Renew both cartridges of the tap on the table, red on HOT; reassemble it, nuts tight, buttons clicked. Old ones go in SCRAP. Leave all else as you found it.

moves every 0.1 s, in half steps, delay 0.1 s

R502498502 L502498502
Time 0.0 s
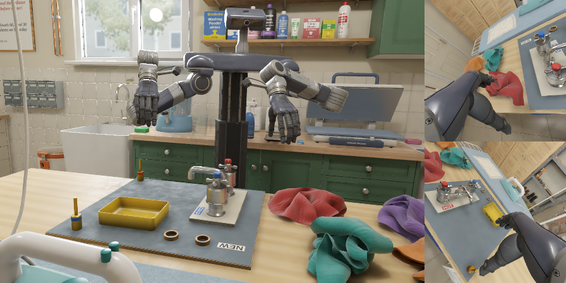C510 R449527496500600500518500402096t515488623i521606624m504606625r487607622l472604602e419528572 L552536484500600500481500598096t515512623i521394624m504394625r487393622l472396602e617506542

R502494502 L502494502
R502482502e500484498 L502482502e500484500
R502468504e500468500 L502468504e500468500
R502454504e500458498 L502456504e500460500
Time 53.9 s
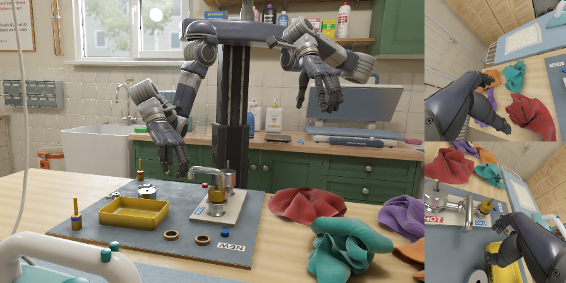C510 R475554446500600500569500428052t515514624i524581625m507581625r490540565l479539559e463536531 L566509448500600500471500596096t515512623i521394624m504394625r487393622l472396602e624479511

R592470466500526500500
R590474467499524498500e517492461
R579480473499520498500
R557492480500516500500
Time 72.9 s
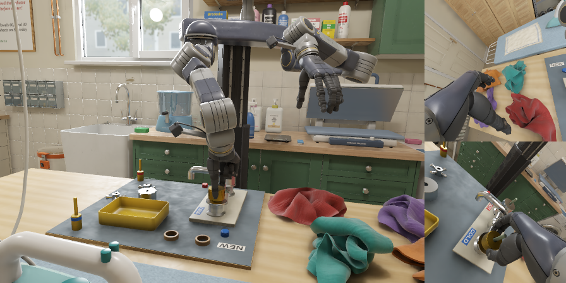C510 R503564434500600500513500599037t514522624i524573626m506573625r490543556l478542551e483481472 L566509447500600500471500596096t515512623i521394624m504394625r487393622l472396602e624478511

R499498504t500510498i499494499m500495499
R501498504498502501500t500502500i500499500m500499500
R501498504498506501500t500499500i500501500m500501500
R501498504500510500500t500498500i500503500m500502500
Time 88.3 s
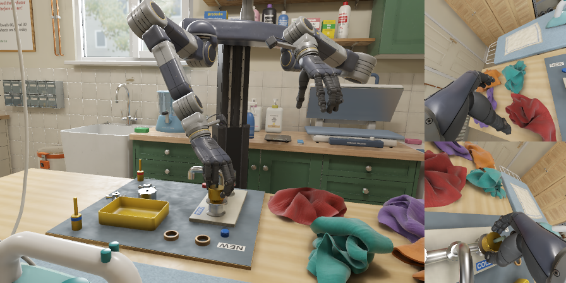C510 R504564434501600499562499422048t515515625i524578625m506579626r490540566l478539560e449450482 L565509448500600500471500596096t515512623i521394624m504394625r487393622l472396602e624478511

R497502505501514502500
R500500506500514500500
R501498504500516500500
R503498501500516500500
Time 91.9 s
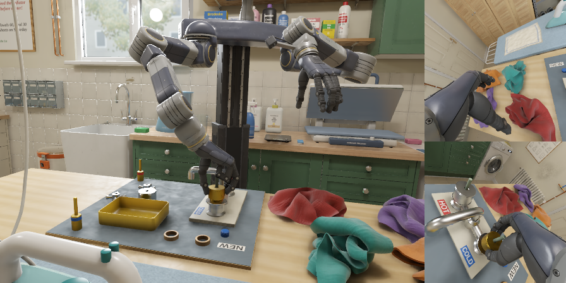C510 R503564435500600500595500530037t515520624i524572626m506572625r490543556l478542551e450469479 L565509447500600500471500596096t515512623i521394624m504394625r487393622l472396602e624478511

R501498504500400500500
R501498504500402500500
R501498504498402501500
R501498504499412503500t500512498i499494499m500495499
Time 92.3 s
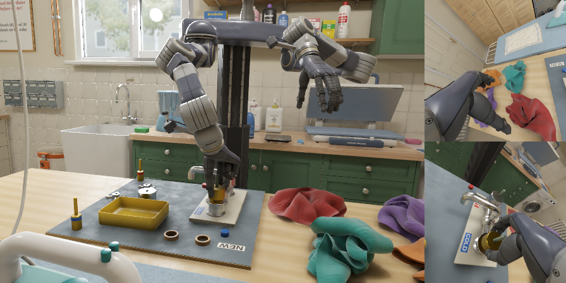C510 R503564435501600500542500591037t515520624i524572626m506572625r490543556l478542551e471477473 L566509448500600500471500596096t515512623i521394624m504394625r487393622l472396602e624478511

R502498506501448502500t500503500i500498500m500498500
R502498506500486500500t500499500i500501500m500501500
R499498504500506500500t500498500i500502500m500502500
R499498504500522500500t500497500i500504500m500504500e483512505
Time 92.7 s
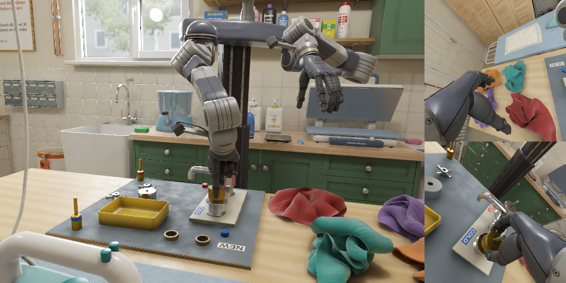C510 R503564435500600500512500599040t515518625i524573626m506573625r490543556l478542551e482479471 L566509448500600500471500596096t515512623i521394624m504394625r487393622l472396602e624478511

R501498504500558500500t500496500i500505500m500504500
R499498504500594500500i500505500m500504500r500499502l501498503
R499498504500608500500r500498506l500498505e386480524
R499496504500610500500r500499504l500499504
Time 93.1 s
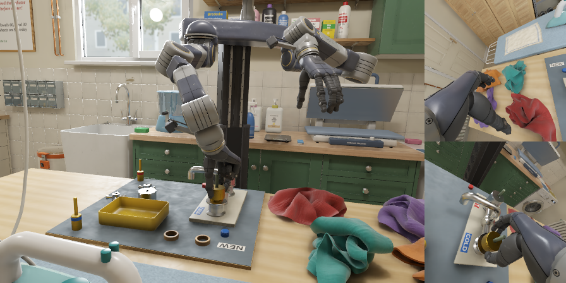C510 R503564435500600500559500581049t515514625i524579626m506578625r490542557l479540553e470479473 L566509447500600500471500596096t515512623i521394624m504394625r487393622l472396602e624478511

R499496504499610498500t501500500r500499506l500500502
R501496504497610499500r500499505l500500502
R503496503500610500500t500501500e422458546
R503498503500610500500i500499500r500500502
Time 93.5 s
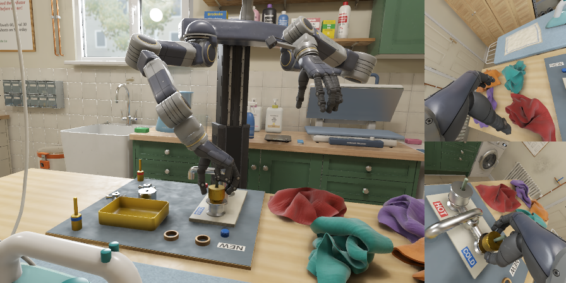C510 R503564435500600500599500512050t515514625i524579626m506579625r490540564l478540556e445473482 L565508448500600500471500596096t515512623i521394624m504394625r487393622l472396602e624478511

R503498503499610498500r500500501l501500502
R501498504499602498500
R499498504500566500500
R501498502498532501500l500500501
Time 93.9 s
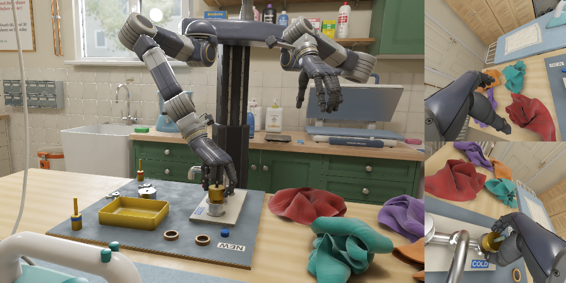C510 R503564435500600501580500440048t515515625i524579626m506579625r490540566l479540559e441458486 L565508448500600500471500596096t515512623i521394624m504394625r487393622l472396602e624478511

R501498502498516501500
R501498502500514500500
R501498502500514500500
R501498504500512500500
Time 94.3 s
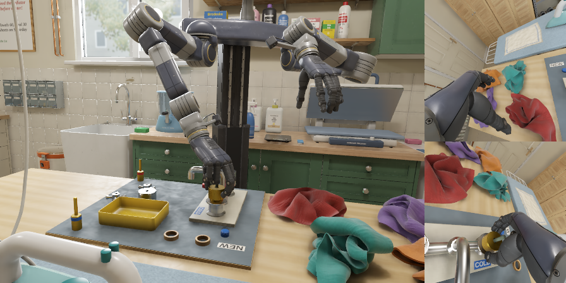C510 R503564435500600501571500429048t515515625i524578626m506579625r490540566l479540559e446452483 L565509447500600500471500596096t515512623i521394624m504394625r487393622l472396602e624478511

R501498504500512500500
R503498501498514501500
R504496499497514499500e507502496
R500498500498514501500e492510502
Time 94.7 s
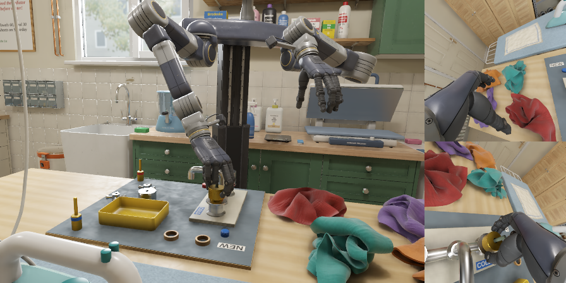C510 R504564435501600500563499422048t515515625i524578626m506579625r490540566l479540559e450449482 L565509448500600500471500596096t515512623i521394624m504394625r487393622l472396602e624478511

R497500505501514502500e492508502
R500500506503514501500
R501498504500514500500
R503498503500514500500
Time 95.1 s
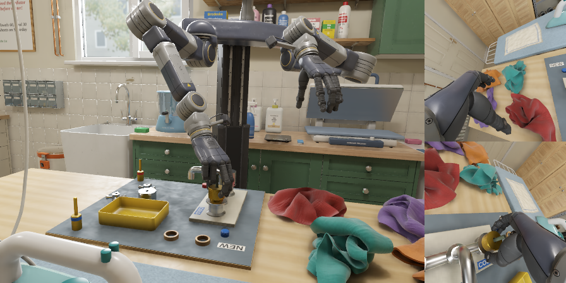C510 R503564435500600500555500416048t515515625i524578626m506579625r490540566l479540559e448450482 L565508448500600500471500596096t515512623i521394624m504394625r487393622l472396602e624478511

R501500504500514500500
R503498501500538500500e503518495
R503498501500574500500e492542496
R501500504500598500500t500508500i500494500m500495500
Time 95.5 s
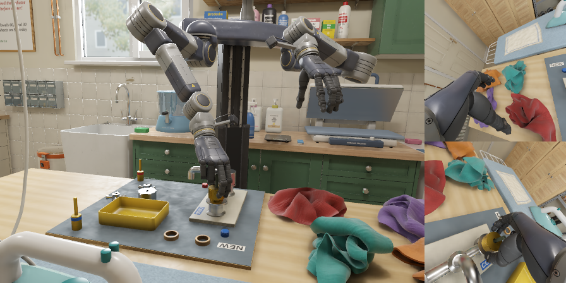C510 R504564435501600500540500408048t515515625i524578626m506579625r490540566l479540559e448452482 L565509447500600500471500596096t515512623i521394624m504394625r487393622l472396602e624478511

R499500504500606500500t500510500e512586484
R501498504501584502500t500505500i500493500m500495500e512584490
R499498504501540502500t500501499i499498499m500499499
R501498502t501507499i499495499m500496499r500500499
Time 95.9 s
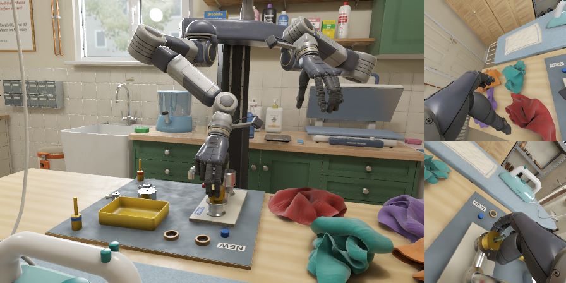C510 R504564435501600500468501405039t515520625i524574626m506575626r490540566l479540559e449468480 L566509447500600500471500596096t515512623i521394624m504394625r487393622l472396602e624478511

R501498502498498501500t501514497i499492498m500493498r500500497l500500497
R499498503498476501500t501518496i499490498m500491498l501500497
R501498502500440500500r500500497e470472518
R501498502500416500500i498489498r500500497l501501498e474446517
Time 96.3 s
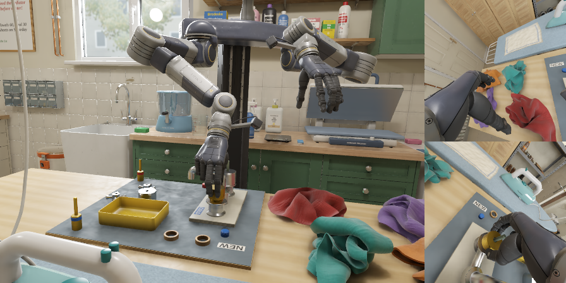C510 R503564435500600500480500402036t517522624i524573625m506573625r490540563l479540557e448468481 L565509448500600500471500596096t515512623i521394624m504394625r487393622l472396602e624478511

R501498502500408500500t497517496l500500498
R497498503498408501500t494516496i499491498r500500497l500500498e495440510
R494498502498408501500t491516496m500491497l500500498
R491496499498414501500t489514496i500494499m500490497r500501497l500501498
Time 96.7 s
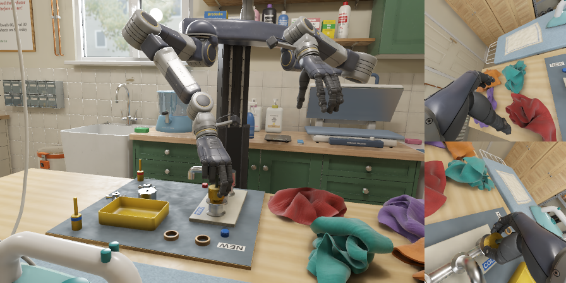C510 R505564436501600500546500411031t522525624i524569625m506574625r490540560l479540554e444457484 L566509448500600500471500596096t515512623i521394624m504394625r487393622l472396602e624478511

R489494493497426499500e526472490
R489496491498436501500t488512496i500498499r500501498l500501498e514498491
R486496490499452503500t487512496i500501500e506508494
R486496488499478503500t486510497i499498500m500493498r499501499
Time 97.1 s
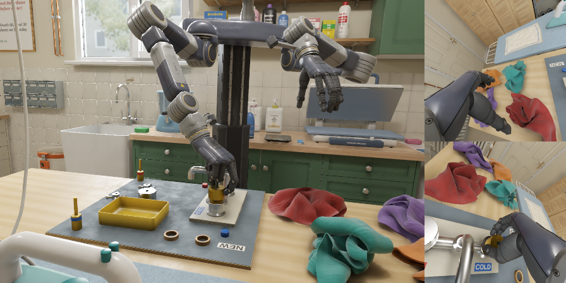C510 R505564437501600501585499448025t523528623i524565624m506572625r490541557l478541552e448451482 L566508448500600500471500596096t515512623i521394624m504394625r487393622l472396602e624478511

R487492485l500501499
R486490483m501492498r500501499
R486490483m501491497r500501499
Rm500491497
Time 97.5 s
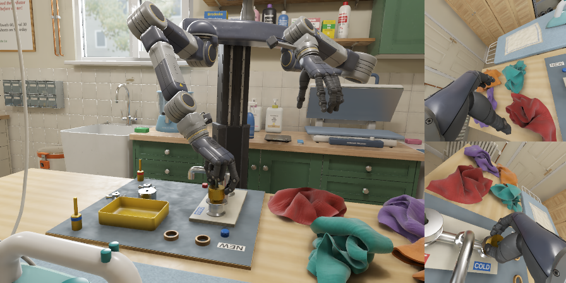C510 R505563437501600502588500453024t522529623i523564624m507573625r490542556l478542551e448452482 L566509448500600500471500596096t515512623i521394624m504394625r487393622l472396602e624478511

hold
R491496484
hold
hold
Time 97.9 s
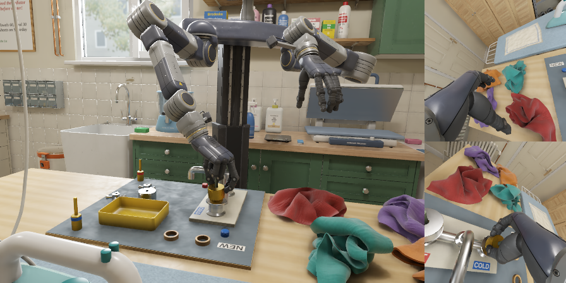C510 R505563437501600502588500453025t518528623i523563624m508573625r490543556l478542551e448451482 L566508448500600500471500596096t515512623i521394624m504394625r487393622l472396602e624478511

Ri501500500e485512507
Re476522510
R489498485496502501500e478524509
Re476522512
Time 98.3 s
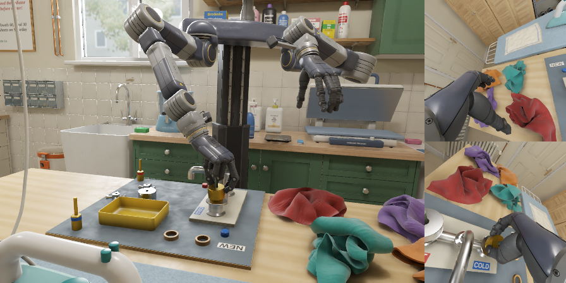C510 R505563437501600502588500453025t518528623i524563624m508573625r490543556l478542551e446453483 L566508448500600500471500596096t515512623i521394624m504394625r487393622l472396602e624478511

R490496482e478524511
Re480524510
Re477528514
Re479530513
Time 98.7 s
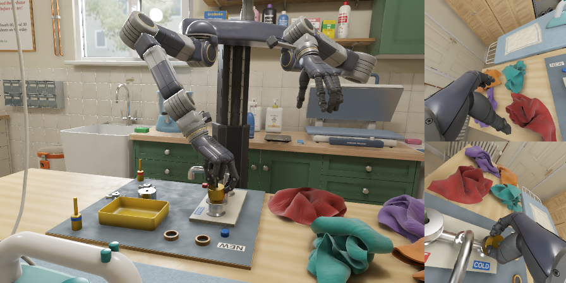C510 R505562437501600502588500453025t518528623i524563624m508573625r490543556l478542551e441458486 L566508448500600500471500596096t515512623i521394624m504394625r487393622l472396602e624478511

Re478534516
R491498484t491509497i499499499e476536518
Re478538517 Le500500500
R491492484e485528513
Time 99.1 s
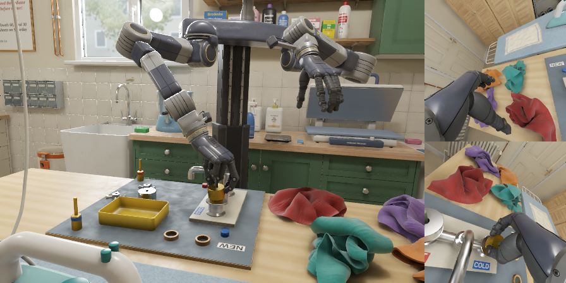C510 R505563437501600502588500453025t518528623i523563624m508573625r490543556l478542551e436464489 L566508448500600500471500596096t515512623i521394624m504394625r487393622l472396602e624478511

R491486484e490512509
R491470484e492490507
R493454485t492511497i500497500m499489497e494476506
R494444487
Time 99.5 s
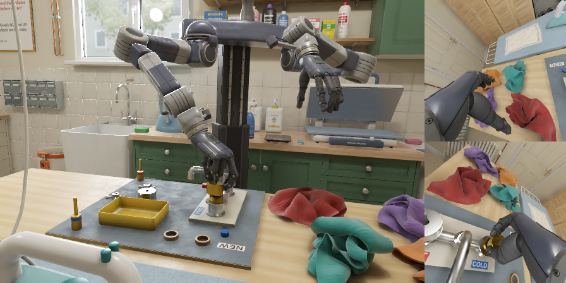C510 R504559437500600502588500453025t516528623i523563623m508573625r490543556l478542551e433467491 L566509447500600500471500596096t515512623i521394624m504394625r487393622l472396602e624478511

R495442491
R497446490
R501456496t505509498m499493499r500501500
R501472502t505489503i501508502m499505503r500498510l501497509
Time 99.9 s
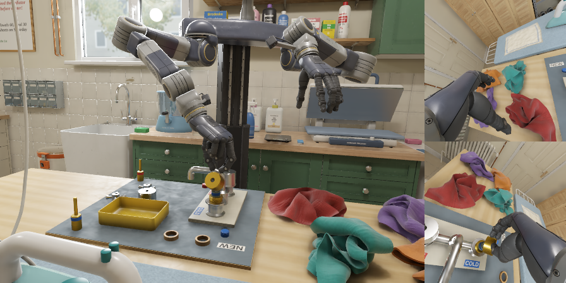C510 R503548435500600500588500452009t510538621i523560623m507563622r490543556l478542551e432459493 L565509447500600500471500596096t515512623i521394624m504394625r487393622l472396602e624478511

Rm500506503
hold
hold
hold
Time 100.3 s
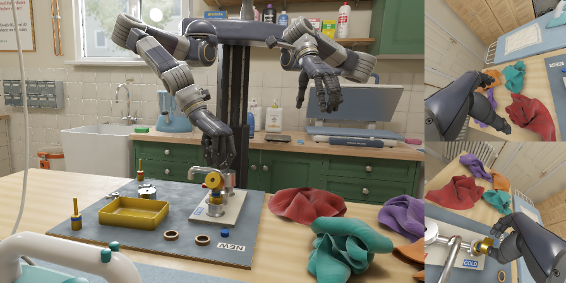C510 R503546435500600500588500452026t514526624i524568625m507568625r490541565l479539559e432457494 L565509448500600500471500596096t515512623i521394624m504394625r487393622l472396602e624478511

R501478504t501493500i500507500m500507500
R501456508t501485500i500515500m500515500
R499438511t500485500i500515500m500515500e494466514
R500432513i500509500e488476521
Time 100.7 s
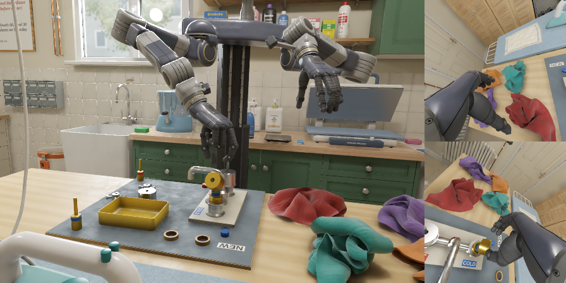C510 R503540436501600500588500452047t515516624i524579626m507578625r490541566l479539560e431453495 L565509447500600500471500596096t515512623i521394624m504394625r487393622l472396602e624478511

R501442508e488492516
R500460506e487510512
R501480504
hold
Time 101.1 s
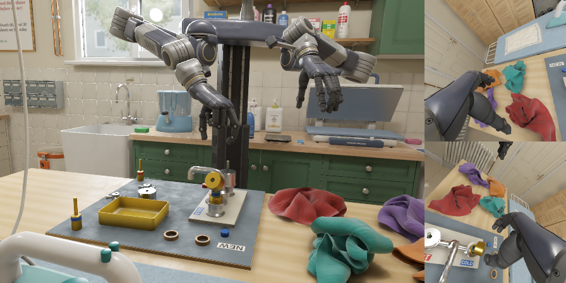C510 R503529437501600500588500452060t515509624i524584626m507584625r490541566l479539560e428450499 L565509448500600500471500596096t515512623i521394624m504394625r487393622l472396602e624478511

hold
hold
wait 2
R501498502
R500498500
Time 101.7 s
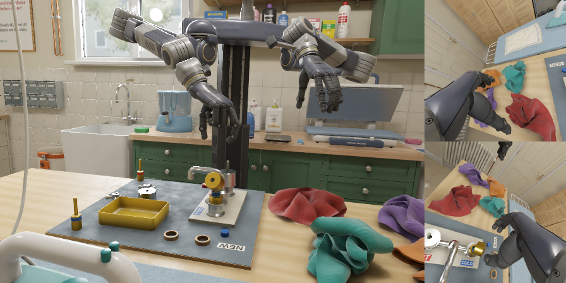C510 R503529437500600500588500452060t515509624i524584626m507584625r490541566l479539560e428451500 L565509448500600500471500596096t515512623i521394624m504394625r487393622l472396602e624478511

hold
hold
hold
hold
R506498505499500498500
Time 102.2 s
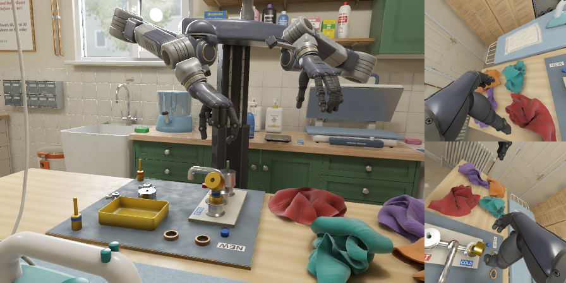C510 R503529437501600500588500452060t515509624i524584626m507584625r490541566l479539560e428451499 L565509447500600500471500596096t515512623i521394624m504394625r487393622l472396602e624478511

R512498505500500494500
R520498504501500489500
R527498506500500485500
R534496508498500482500e496526499
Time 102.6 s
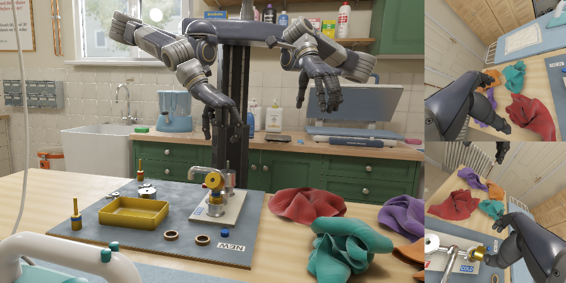C510 R506529437506600501588495452060t515509624i524584626m507584625r490541566l479539560e428453499 L565509448500600500471500596096t515512623i521394624m504394625r487393622l472396602e624478511

R540494506498502475500e496532499
R544490507499502471500e496542499
R548486506500504468500
R549482503499508465500
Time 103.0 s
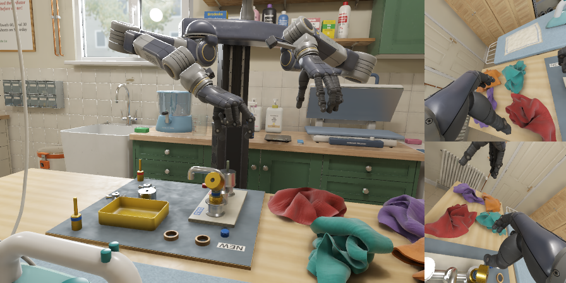C510 R515527438525597500584478451060t515509624i524584626m507584625r490541566l479539560e426460500 L565508448500600500471500596096t515512623i521394624m504394625r487393622l472396602e624478511

R548478499499510463500e496566508
R547472496498512461500e499562509
R544468492499514458500e502572512
R536464488499518456500e504578518
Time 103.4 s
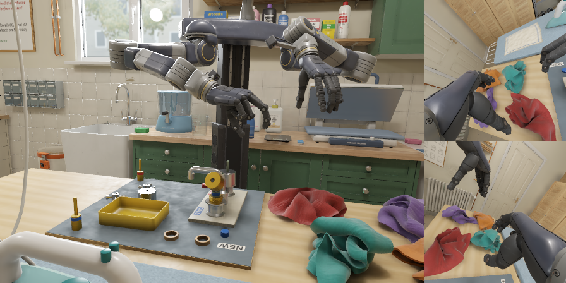C510 R527522436552585496570455445060t515509624i524584626m507584625r490541566l479539560e425473502 L565509447500600500471500596096t515512623i521394624m504394625r487393622l472396602e624478511

R528462483501524456500e507580521
R519460479503528455500e512584525
R509464474504530455500e518588530
R497470470509534455500e525588534
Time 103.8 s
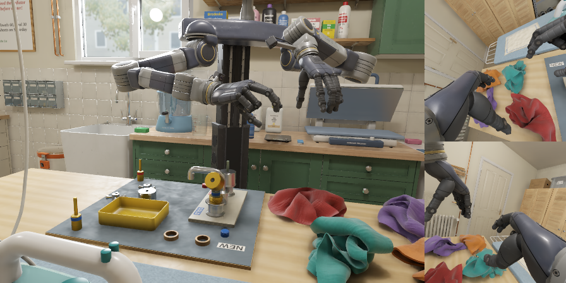C510 R533513431576564485540436434060t515509624i524584626m507584625r490541566l479539560e426490507 L565509448500600500471500596096t515512623i521394624m504394625r487393622l472396602e624478511

R488476468512536458500e530588536
R478484469516536459500e538586540
R472498471521536460500e546584544
R467510477524536463500
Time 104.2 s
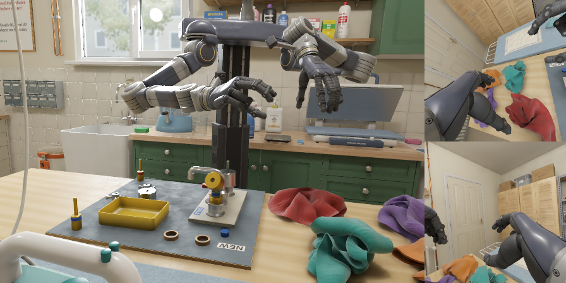C510 R529508423586540468499438421060t515509624i524584626m507584625r490541566l479539560e432509515 L565508448500600500471500596096t515512623i521394624m504394625r487393622l472396602e624478511

R465522482529536466500
R469532487533532464500e567572552
R473542496535528466500e578570553
R482552504537522471500e575558550
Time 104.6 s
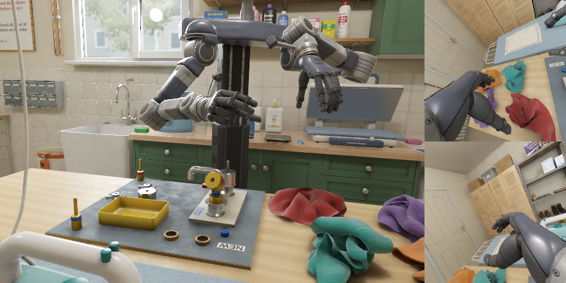C510 R522513418585525453464463414060t515509624i524584626m507584625r490541566l479539560e444525527 L565509448500600500471500596096t515512623i521394624m504394625r487393622l472396602e624478511

R492548502530510501500e548530520
R501538497518496538500e511500482
R508528498509484562500e489484457
R509520503504476566500e486480450
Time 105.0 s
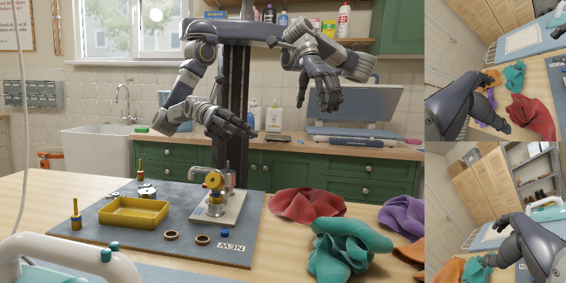C510 R520524418579543456463475410060t515509624i524584626m507584625r490541566l479539560e454532531 L566508448500600500471500596096t515512623i521394624m504394625r487393622l472396602e624478511

R514512510504470564500e490480449
R517504520502464560500e494478447
R521498527499460557500e496478449
R515498529498458553500e499478452
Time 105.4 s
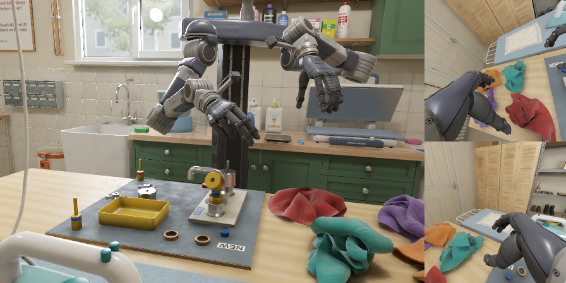C510 R522528421559577474499468405060t515509624i524584626m507584625r490541566l479539560e452528521 L565509447500600500471500596096t515512623i521394624m504394625r487393622l472396602e624478511

R488510521501462550500e501482462
R464518512504466545500e499484471
R455518510504468539500e498486475
R458512513505466534500e501488477
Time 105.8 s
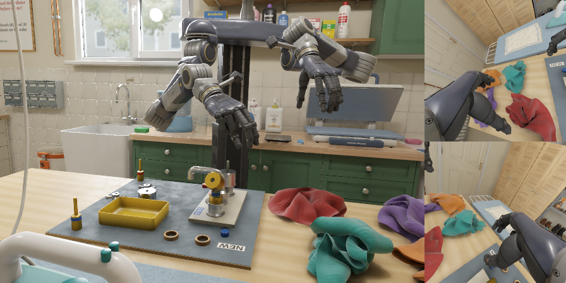C510 R518531425533594489536476410060t515509624i524584626m507584625r490541566l479539560e452525513 L566509448500600500471500596096t515512623i521394624m504394625r487393622l472396602e624478511

R464506518503466530500e502488479
R470502518502466527500e502488480
R474498519503466522500e502488480
R476496518502466518500e502488480
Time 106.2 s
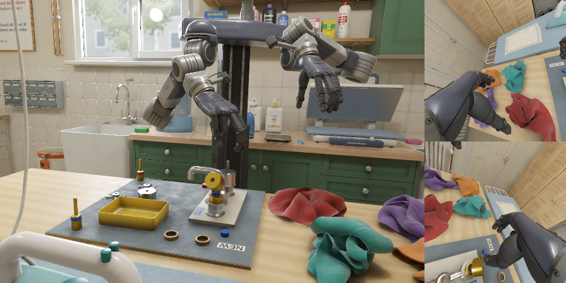C510 R509533429514599497562489422060t515509624i524584626m507584625r490541566l479539560e452522509 L565508448500600500471500596096t515512623i521394624m504394625r487393622l472396602e624478511

R480492517500468515500e501490483
R483492518502472512500e501492485
R486492517501474508500e502492487
R490492514500478506500e503492489
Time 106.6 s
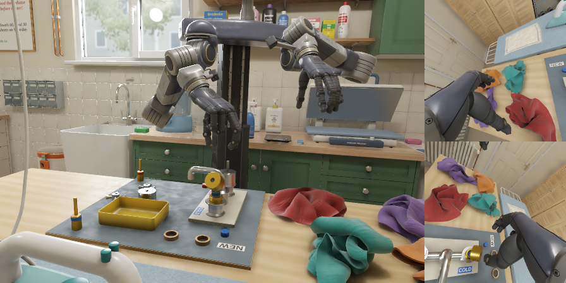C510 R504532432504600500579497439060t515509624i524584626m507584625r490541566l479539560e452520506 L565509448500600500471500596096t515512623i521394624m504394625r487393622l472396602e624478511

R491492511500482506500e503494489
R492494509499486504500e503494491
R496496508499490503500e502496493
R498496507501494502500
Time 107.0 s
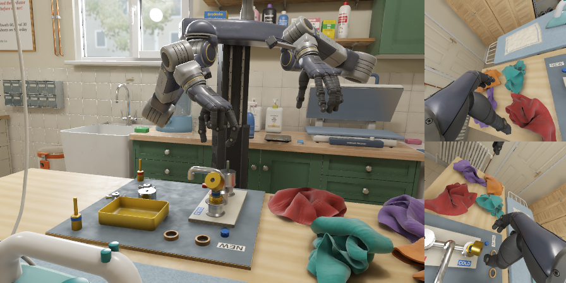C510 R502530434501600500586500450060t515509624i524584626m507584625r490541566l479539560e453519504 L565508448500600500471500596096t515512623i521394624m504394625r487393622l472396602e624478511

hold
hold
hold
R499514496510500493500
R498530492521500487500
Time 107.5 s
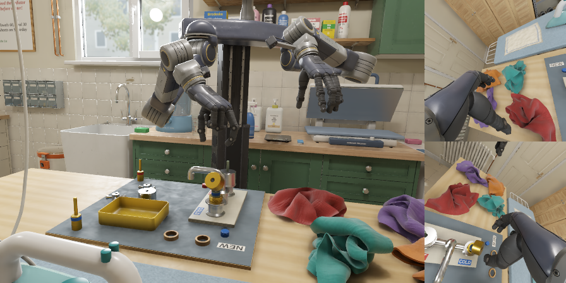C510 R502530434500600501587500451060t515509624i524584626m507584625r490541566l479539560e453519504 L565509448500600500471500596096t515512623i521394624m504394625r487393622l472396602e624478511

R497538490525500486500
R497540490527500485500
R497540490529500485500
R497540490527500485500
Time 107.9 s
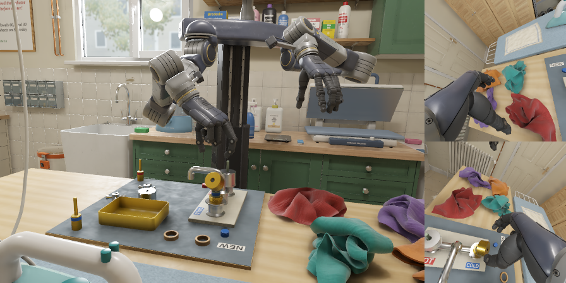C510 R501538432511598519587500451060t515509624i524584626m507584625r490541566l479539560e454518501 L565509447500600500471500596096t515512623i521394624m504394625r487393622l472396602e624478511

R494542489527502485500
R495542491527502485500
R498536492525500486500
R498532494519500488500
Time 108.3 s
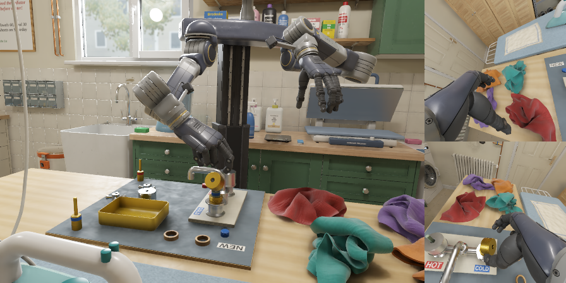C510 R501547430522589539587500451060t515509624i524584626m507584625r490541566l479539560e457515496 L565509448500600500471500596096t515512623i521394624m504394625r487393622l472396602e624478511

R502530499511502494500
R504528507t500506500i500496500m500496500
R503522510t500507500i500495500m500495500
R503516510i500495500m500495500
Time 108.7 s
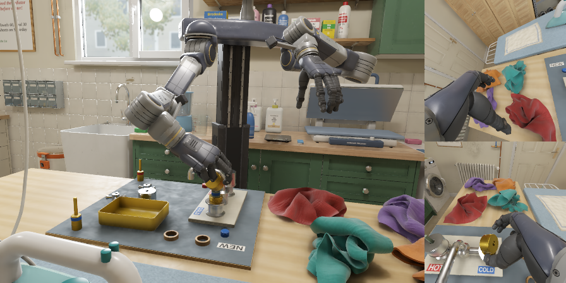C510 R501554430527584548587500450058t515511624i524583626m507584625r490541566l479539560e460513493 L565509447500600500471500596096t515512623i521394624m504394625r487393622l472396602e624478511

R502510508t500504500i500495500m500495500
Rt500503500i500495500m500495500
Rt500503500i500495500m500495500
Rt500503500i500494500m500495500
